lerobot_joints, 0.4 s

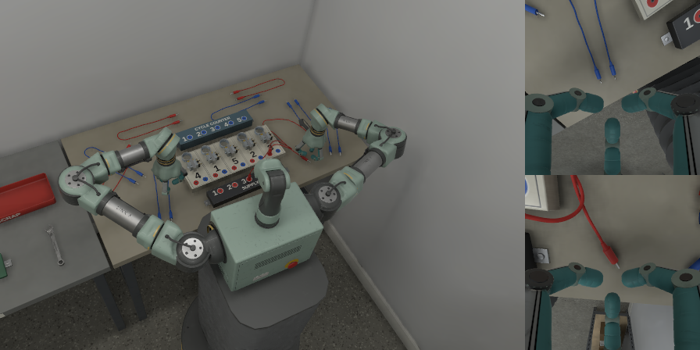R joints 96 76 -110 110 -120 91 -63, 399 -441 52, 0 0 -100, -35 -94 0, 24, tips 0 -20 133, 17 10 133, -17 10 132. L joints 105 43 -94 127 -112 107 -40, 383 167 187, 0 0 -100, 0 -100 0, 23, tips 0 20 132, 17 -10 132, -17 -10 132. Torso joints 380. Base. Camera -482 404 1540, 47 -34 -81, -44 -89 11
{"right_j1.pos": 96.3, "right_j2.pos": 76.3, "right_j3.pos": -109.8, "right_j4.pos": 109.8, "right_j5.pos": -120.3, "right_j6.pos": 91.2, "right_j7.pos": -63.1, "right_grip.pos": 17, "right_thumb_x.pos": 0.0, "right_thumb_y.pos": -20.2, "right_thumb_z.pos": 132.7, "right_index_x.pos": 17.1, "right_index_y.pos": 10.0, "right_index_z.pos": 132.7, "right_middle_x.pos": -17.0, "right_middle_y.pos": 9.7, "right_middle_z.pos": 132.3, "left_j1.pos": 104.7, "left_j2.pos": 42.7, "left_j3.pos": -93.6, "left_j4.pos": 126.9, "left_j5.pos": -112.0, "left_j6.pos": 107.4, "left_j7.pos": -40.4, "left_grip.pos": 16, "left_thumb_x.pos": 0.0, "left_thumb_y.pos": 19.7, "left_thumb_z.pos": 132.5, "left_index_x.pos": 16.8, "left_index_y.pos": -9.8, "left_index_z.pos": 132.2, "left_middle_x.pos": -17.1, "left_middle_y.pos": -9.9, "left_middle_z.pos": 132.3, "t1.pos": 379.6, "forward.pos": 0.0, "left.pos": 0.0, "turn_left.pos": 0.0}

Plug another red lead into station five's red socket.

{"right_j1.pos": 95.0, "right_j2.pos": 74.4, "right_j3.pos": -109.7, "right_j4.pos": 108.8, "right_j5.pos": -120.0, "right_j6.pos": 89.6, "right_j7.pos": -62.0, "right_grip.pos": 17, "right_thumb_x.pos": 0.0, "right_thumb_y.pos": -20.2, "right_thumb_z.pos": 132.8, "right_index_x.pos": 17.3, "right_index_y.pos": 10.2, "right_index_z.pos": 132.9, "right_middle_x.pos": -17.6, "right_middle_y.pos": 10.4, "right_middle_z.pos": 133.0, "left_j1.pos": 104.7, "left_j2.pos": 42.7, "left_j3.pos": -93.6, "left_j4.pos": 127.1, "left_j5.pos": -112.0, "left_j6.pos": 107.4, "left_j7.pos": -40.3, "left_grip.pos": 16, "left_thumb_x.pos": 0.0, "left_thumb_y.pos": 19.9, "left_thumb_z.pos": 132.6, "left_index_x.pos": 17.3, "left_index_y.pos": -9.8, "left_index_z.pos": 132.2, "left_middle_x.pos": -17.2, "left_middle_y.pos": -9.9, "left_middle_z.pos": 132.2, "t1.pos": 379.6, "forward.pos": 0.0, "left.pos": 0.0, "turn_left.pos": 0.0}
